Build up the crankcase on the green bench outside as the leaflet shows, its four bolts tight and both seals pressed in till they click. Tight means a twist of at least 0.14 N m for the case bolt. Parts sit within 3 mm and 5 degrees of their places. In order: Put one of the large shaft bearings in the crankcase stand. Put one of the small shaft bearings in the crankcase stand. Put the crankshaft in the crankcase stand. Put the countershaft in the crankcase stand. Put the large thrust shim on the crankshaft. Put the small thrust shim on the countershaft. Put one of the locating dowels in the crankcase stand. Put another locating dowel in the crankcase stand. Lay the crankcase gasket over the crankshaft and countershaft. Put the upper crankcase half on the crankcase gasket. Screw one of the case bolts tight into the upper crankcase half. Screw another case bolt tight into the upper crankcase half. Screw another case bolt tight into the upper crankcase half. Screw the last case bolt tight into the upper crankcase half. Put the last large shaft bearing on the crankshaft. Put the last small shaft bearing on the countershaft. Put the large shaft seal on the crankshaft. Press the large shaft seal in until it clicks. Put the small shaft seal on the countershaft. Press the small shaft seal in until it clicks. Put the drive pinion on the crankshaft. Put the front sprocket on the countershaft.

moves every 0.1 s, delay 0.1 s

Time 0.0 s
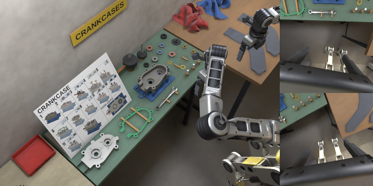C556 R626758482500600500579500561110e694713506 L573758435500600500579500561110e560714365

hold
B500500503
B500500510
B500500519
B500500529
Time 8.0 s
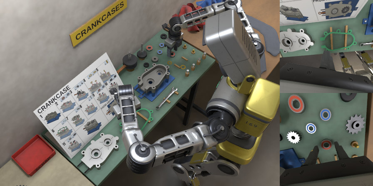C556 R546815535500600500565500576052e616741543 L487789411500600500586500551000e501725342

R500509500
hold
hold
R500500500500500500478
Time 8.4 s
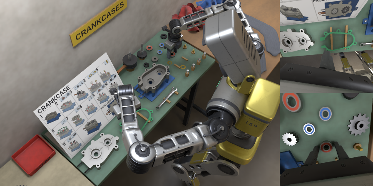C556 R546818535500600500565500576052e615743543 L487789412500600500586500551000e501725342

hold
hold
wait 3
R500495500
R500489499
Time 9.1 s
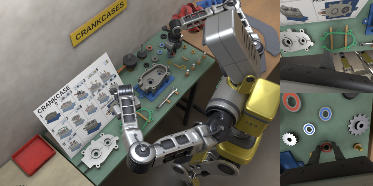C556 R546818535500600500565500576039e615743543 L487789412500600500586500551000e501725342

R497480495
R493473490
R487472478
R481474468e479489497
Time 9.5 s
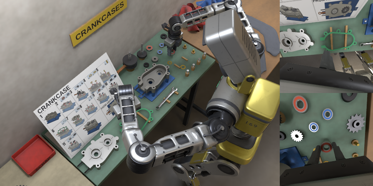C556 R545811533500600500565500576039e615740543 L487789412500600500586500551000e501725342

R479476463e473486495
R478477462
R478480461
R477483460
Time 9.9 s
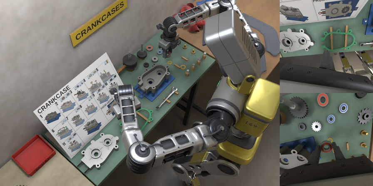C556 R536800517500600500565500576039e604735541 L487789411500600500586500551000e501725342

R476487459
R476491459
R475494458e463494480
R476497457e464495478
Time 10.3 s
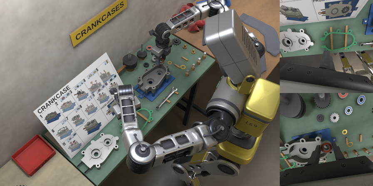C556 R526794499500600501565499576039e589733535 L487789412500600500586500551000e501725342

R476501459e467498477
R478506463
R485516474
R492524485
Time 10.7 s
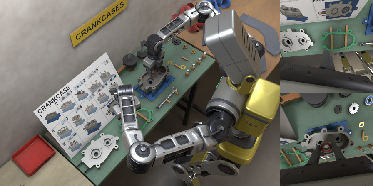C556 R516794481500600500565500576039e573732524 L487789411500600500586500551000e501725342

R496522494
R499514499
R500506501
hold
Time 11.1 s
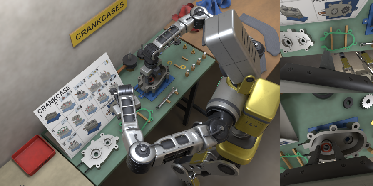C556 R514803477500600500565500576039e570737521 L487789412500600500586500551000e501725342

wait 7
R500500499
R500501499
R501503499
R501504500
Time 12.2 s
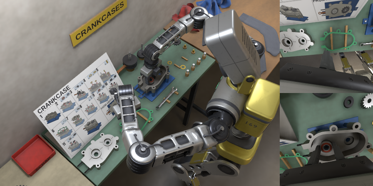C556 R514803477500600500565500576039e570737521 L487789411500600500586500551000e501725342

R500504500
R500504500
hold
R500502500
hold
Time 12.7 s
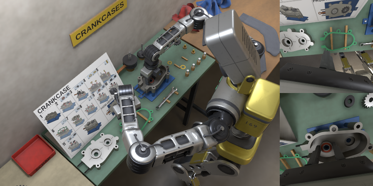C556 R514805477500600500565500576039e570738521 L487789411500600500586500551000e501725342

hold
R500502500500500500510
R500502500500500500506
hold
hold
